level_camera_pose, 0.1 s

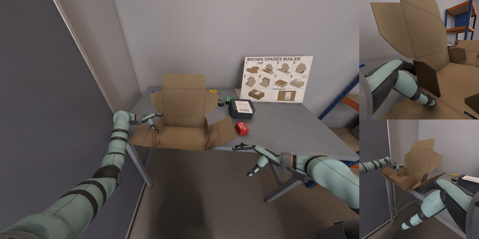R 217 431 236, -72 69 -4, -25 -21 94, 81, tips 13 -10 103, 18 90 104, 3 90 105. L -124 472 490, 70 67 -23, -52 26 -81, 75, tips 14 4 105, 18 -84 105, 4 -82 105. Base. Head 14 31. Camera 497, -3 66 75, 100 5 0
R554608309428569496475479594081t500500500i500500500m500500500 L469618372570567477448526419075t500500500i500500500m500500500 B500500500 E500500

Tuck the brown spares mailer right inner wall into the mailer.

Ri500501500 L469620372571567477448527419078t484504496i501502500
